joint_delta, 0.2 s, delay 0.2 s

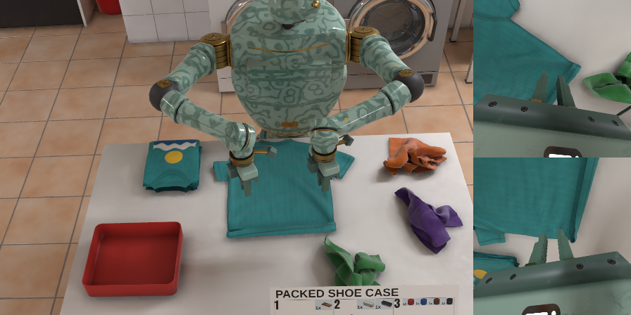R joints 114 29 -97 87 -114 105 -89, 574 -138 123, 1 2 -100, 92 39 2, 20. L joints 116 21 -101 86 133 -102 25, 562 88 119, 1 1 -100, 94 34 1, 18. Torso joints 212. Base. Camera 1773 -24 1455, -70 -8 -71, -3 100 -8

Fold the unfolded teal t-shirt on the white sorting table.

R447467501407471467628495 L420423538370431502312497 B500500500
